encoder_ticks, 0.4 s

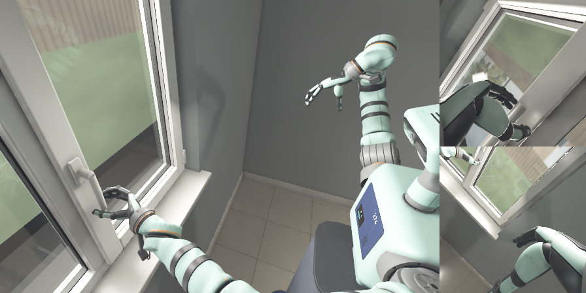R joints 146 93 -77 118 -109 131 -167, 255 -236 1498, 0 0 -100, 100 0 0, 81, tips 13 -10 103, 18 89 104, 3 90 105. L joints 96 57 -100 67 -33 -21 64, 753 276 1348, 93 37 8, -37 93 0, 40, tips 13 -13 105, 18 -66 105, 4 -66 105. Torso joints 392. Camera 347 524 1815, 27 -76 -59, -93 -35 3
3713,3105,1173,3391,809,3534,151,81,13,-10,103,18,89,104,3,90,105,3136,2700,909,2812,1667,1810,2772,40,13,-13,105,18,-66,105,4,-66,105,392

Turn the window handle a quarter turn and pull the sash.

3713,3105,1173,3391,809,3534,150,81,13,-10,103,18,89,104,3,90,105,3108,2675,959,2745,1589,1856,2800,24,13,-22,105,18,-56,105,4,-57,105,392
